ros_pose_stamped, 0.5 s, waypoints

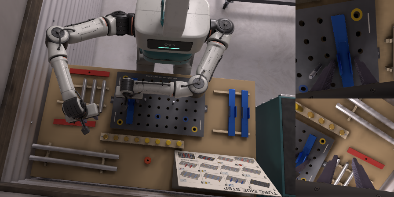R 500 -341 1016, 0 0 -100, 34 -94 0, 43. L 359 -172 871, 0 0 -100, -1 -100 0, 56. Base. Camera 649 -53 2110, -24 -3 -97, -8 100 -1
right_pose: {position: {x: 0.4995, y: -0.3412, z: 1.0158}, orientation: {x: -0.985, y: -0.172, z: 0.000, w: 0.002}}
right_gripper: {position: 0.0432}
left_pose: {position: {x: 0.3590, y: -0.1718, z: 0.8709}, orientation: {x: 1.000, y: -0.006, z: -0.002, w: 0.000}}
left_gripper: {position: 0.0558}
base: {forward: 0.0000, left: 0.0000, turn_left: 0.000}

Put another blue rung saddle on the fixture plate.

right_pose: {position: {x: 0.4996, y: -0.3412, z: 1.0159}, orientation: {x: -0.985, y: -0.172, z: 0.000, w: 0.002}}
left_pose: {position: {x: 0.3603, y: -0.1521, z: 0.9433}, orientation: {x: 1.000, y: -0.006, z: -0.003, w: 0.000}}
